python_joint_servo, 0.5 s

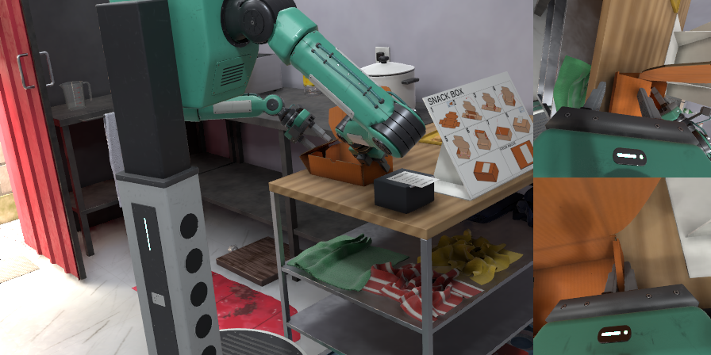R joints 4 51 -44 116 -2 -62 72, 494 -319 32, 65 -12 -75, -18 -98 1, 9. L joints 36 23 -66 93 56 -42 51, 545 -70 66, 23 -72 -66, -12 -69 71, 60. Torso joints 767. Base. Camera -1125 -1146 629, 74 59 -32, 59 -80 -10
right.servo_j([0.074, 0.892, -0.770, 2.020, -0.032, -1.086, 1.251])
right.gripper.move(0.009)
left.servo_j([0.621, 0.404, -1.151, 1.622, 0.985, -0.733, 0.891])
left.gripper.move(0.060)
torso.move(0.767)
base.move(0.000, 0.000, 0.000)

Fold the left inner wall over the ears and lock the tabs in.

right.servo_j([0.072, 0.889, -0.770, 2.018, -0.044, -1.088, 1.254])
right.gripper.move(0.005)
left.servo_j([0.575, 0.274, -1.171, 1.708, 0.391, -0.957, 1.215])
torso.move(0.766)
